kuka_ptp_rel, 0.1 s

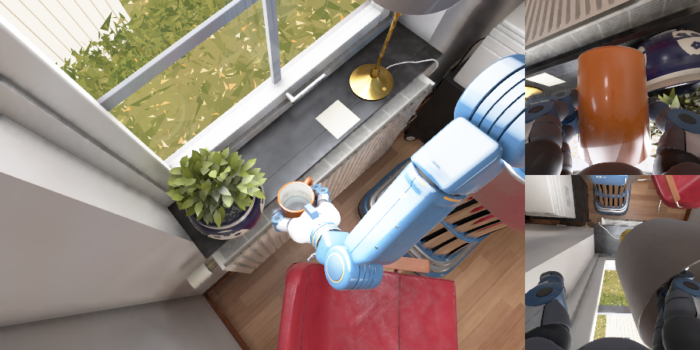R joints -37 37 2 47 -18 108 -54, 447 31 518, 0 0 -100, 0 100 0, 115, tips 0 -72 116, 15 70 118, -15 70 118. L joints 42 33 -46 98 -101 -69 -56, 304 608 171, 73 -13 -67, 25 96 9, 70, tips 0 48 116, 16 -45 117, -15 -46 117. Torso joints 311. Camera 194 719 862, 30 -14 -94, -65 -76 -10

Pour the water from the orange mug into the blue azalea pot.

L: PTP_REL {A1 0.04, A2 0.68, A3 -0.88, A4 -3.45, A5 -1.07, A6 0.74, A7 2.52}
L: GRIP(55.9)
L: SET_index({index_x -0.9, index_y 0.4, index_z -0.3})
